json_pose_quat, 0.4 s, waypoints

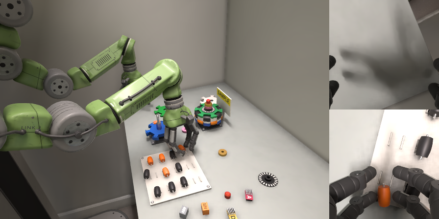R 484 -102 31, 4 -24 -97, -98 -19 0, 19, tips 18 -17 147, 18 19 146, -18 18 146, -18 -18 147. L 412 297 47, 0 -1 -100, -81 58 0, 123, tips 18 70 147, 18 -69 147, -18 -69 147, -18 69 147. Base. Camera 285 -613 513, 24 83 -51, 94 -33 -10
{"right": {"position": [0.484, -0.102, 0.031], "rotation": [0.080, 0.764, -0.633, 0.094], "gripper": 0.019, "thumb": [0.018, -0.017, 0.147], "index": [0.018, 0.019, 0.146], "middle": [-0.018, 0.018, 0.146], "ring": [-0.018, -0.018, 0.147]}, "left": {"position": [0.412, 0.297, 0.047], "rotation": [0.002, 0.458, -0.889, 0.002], "gripper": 0.123, "thumb": [0.018, 0.070, 0.147], "index": [0.018, -0.069, 0.147], "middle": [-0.018, -0.069, 0.147], "ring": [-0.018, 0.069, 0.147]}, "base": [0.000, 0.000, 0.000]}

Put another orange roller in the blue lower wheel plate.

{"right": {"position": [0.484, -0.103, 0.028], "rotation": [0.079, 0.764, -0.633, 0.094], "gripper": 0.005, "thumb": [0.018, -0.011, 0.145], "index": [0.018, 0.010, 0.144], "middle": [-0.018, 0.010, 0.145], "ring": [-0.018, -0.009, 0.144]}, "left": {"gripper": 0.122, "thumb": [0.018, 0.069, 0.147], "ring": [-0.018, 0.070, 0.147]}}
